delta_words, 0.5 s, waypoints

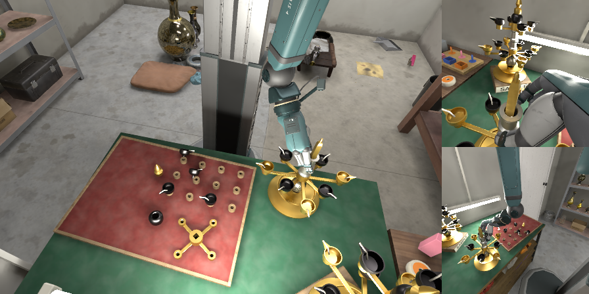R 248 513 389, 52 85 -11, -20 0 -98, 29, tips 15 16 124, 15 77 125, 6 43 73. Base. Camera 700, 3 77 64, 100 -3 0

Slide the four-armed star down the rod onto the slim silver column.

R left 49 up 18 away 15 cw 1 tipleft 5 open 1t500500500i500501500m500500502 B500500500
